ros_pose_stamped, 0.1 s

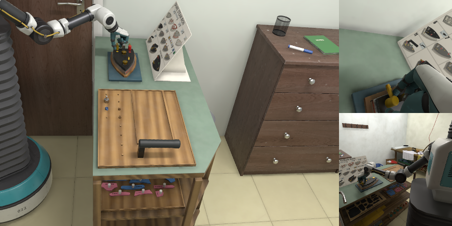R 653 -191 74, 0 0 -100, 99 15 0, 12, tips 14 27 124, 15 66 126, 6 43 74, -10 41 64, -21 38 59. Base. Camera -347 -1559 979, 58 54 -61, 74 -66 13
pose: {position: {x: 0.6529, y: -0.1910, z: 0.0739}, orientation: {x: -0.650, y: -0.760, z: -0.003, w: 0.000}}
gripper: {position: 0.0124}
thumb: {thumb_x: 0.0145, thumb_y: 0.0274, thumb_z: 0.1244}
index: {index_x: 0.0150, index_y: 0.0664, index_z: 0.1255}
middle: {middle_x: 0.0062, middle_y: 0.0431, middle_z: 0.0737}
ring: {ring_x: -0.0097, ring_y: 0.0415, ring_z: 0.0644}
little: {little_x: -0.0214, little_y: 0.0385, little_z: 0.0590}
base: {forward: 0.0000, left: 0.0000, turn_left: 0.000}

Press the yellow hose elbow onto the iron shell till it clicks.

pose: {position: {x: 0.6528, y: -0.1911, z: 0.0810}, orientation: {x: -0.650, y: -0.760, z: -0.003, w: 0.000}}
thumb: {thumb_x: 0.0150, thumb_y: 0.0272, thumb_z: 0.1243}
index: {index_x: 0.0148, index_y: 0.0654, index_z: 0.1254}
middle: {middle_x: 0.0061, middle_y: 0.0433, middle_z: 0.0739}
ring: {ring_x: -0.0098, ring_y: 0.0414, ring_z: 0.0645}
little: {little_x: -0.0212, little_y: 0.0386, little_z: 0.0592}
base: {forward: 0.0001, left: -0.0002, turn_left: 0.000}
